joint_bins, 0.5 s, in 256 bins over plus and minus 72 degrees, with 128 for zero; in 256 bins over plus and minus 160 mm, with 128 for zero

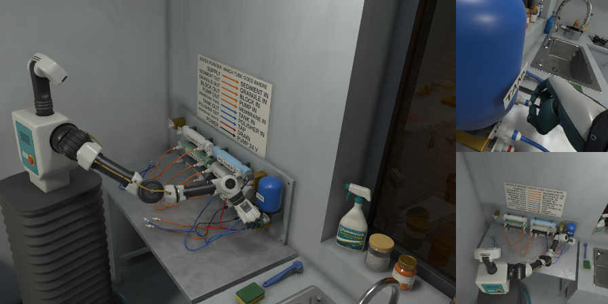R joints 37 41 47 -3 -65 93, 490 -723 950, 39 -10 -92, -24 -97 0, 0, tips 14 37 106, 20 53 109, 7 45 63, -10 43 56, -22 42 51. Torso joints 397. Base. Camera -664 -1535 1970, 68 59 -44, 67 -74 5

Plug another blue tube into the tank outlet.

128 128 128 128 128 128 17 127 114 133 125 146 134 127 127 136 128 127 133 129 126 134 128 128 128 128
